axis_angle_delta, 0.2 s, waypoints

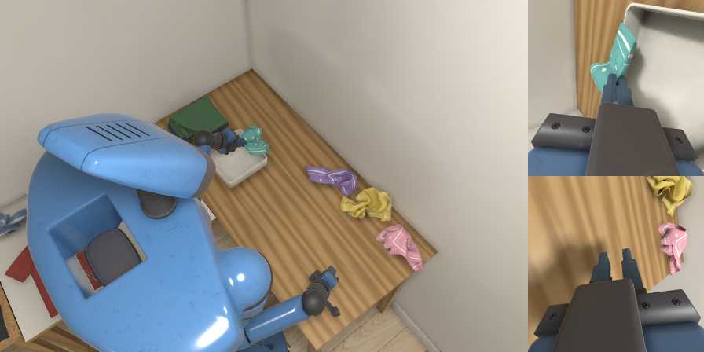R 404 -193 892, 64 33 -70, 76 -11 64, 20. L 484 437 902, 72 0 -69, -69 0 -72, 2. Base. Camera -26 -515 2378, 28 44 -85, 80 -60 -5

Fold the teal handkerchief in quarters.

right position: 0.0 0.0 0.0
left position: -1.7 0.0 -0.7; rotation: -0.51 0.84 0.19 0.1; gripper: 0.5
base: 0.0 0.0 0.0
